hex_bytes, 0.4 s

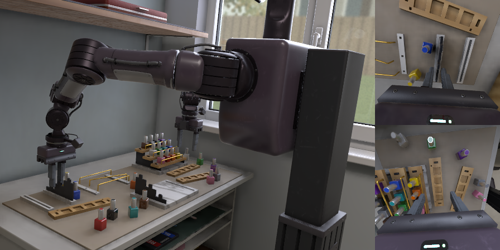R 28 353 1451, 0 100 0, 83 0 -56, 64. L -382 415 1072, 0 100 0, -55 0 -83, 18. Base. Camera 470, 2 18 98, 100 -9 0

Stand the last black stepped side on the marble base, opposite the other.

8008008008008008006B07FC8088AD8017F6800FF4800800800
